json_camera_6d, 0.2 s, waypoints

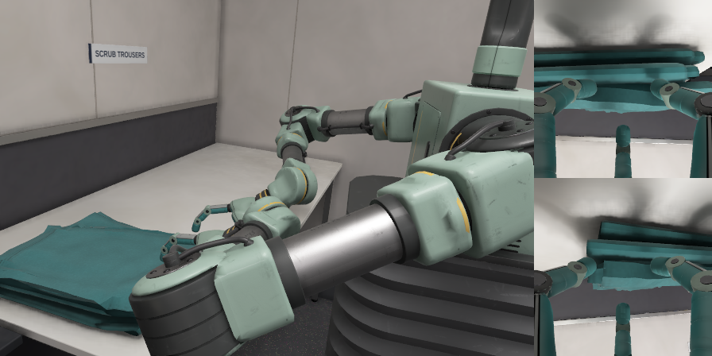R -132 144 885, -82 54 21, -34 -16 -93, 66, tips 0 -41 146, 36 21 147, -35 20 146. L -170 185 746, -75 46 48, -9 65 -75, 65, tips 0 41 147, 35 -20 146, -35 -20 146. Base. Camera 1299, 8 -95 -31
{"right": {"position": [-0.132, 0.144, 0.885], "rotation": [0.466, 0.829, -0.309, -0.337, -0.157, -0.928], "gripper": 0.066, "thumb": [0.000, -0.041, 0.146], "index": [0.036, 0.021, 0.147], "middle": [-0.035, 0.020, 0.146]}, "left": {"position": [-0.170, 0.185, 0.746], "rotation": [0.658, 0.604, 0.449, -0.085, 0.653, -0.753], "gripper": 0.065, "thumb": [0.000, 0.041, 0.147], "index": [0.035, -0.020, 0.146], "middle": [-0.035, -0.020, 0.146]}, "base": [0.000, 0.000, 0.000]}

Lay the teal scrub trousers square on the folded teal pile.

{"right": {"position": [-0.120, 0.145, 0.884], "rotation": [0.496, 0.805, -0.325, -0.355, -0.154, -0.922], "gripper": 0.066, "thumb": [0.000, -0.041, 0.146], "index": [0.036, 0.021, 0.147], "middle": [-0.035, 0.020, 0.146]}, "left": {"position": [-0.158, 0.188, 0.741], "rotation": [0.689, 0.581, 0.434, -0.067, 0.647, -0.760], "gripper": 0.066, "thumb": [0.000, 0.041, 0.146], "index": [0.035, -0.020, 0.146], "middle": [-0.035, -0.020, 0.146]}, "base": [0.000, 0.000, 0.000]}
